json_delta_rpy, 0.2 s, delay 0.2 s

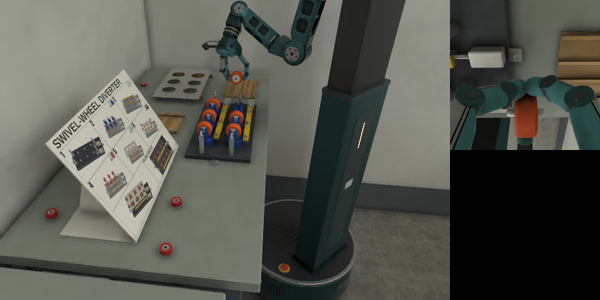R 340 154 118, -2 -3 -100, 21 -98 2, 33, tips 0 -7 151, 8 5 152, -51 29 153. Base. Camera -655 1026 632, 64 -54 -55, -65 -76 1

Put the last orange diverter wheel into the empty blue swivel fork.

{"arm": {"position": {"x": -35.2, "y": 29.0, "z": 4.9}, "rotation": {"roll": -0.7, "pitch": 0.7, "yaw": 0.0}, "grip": 0.12}}
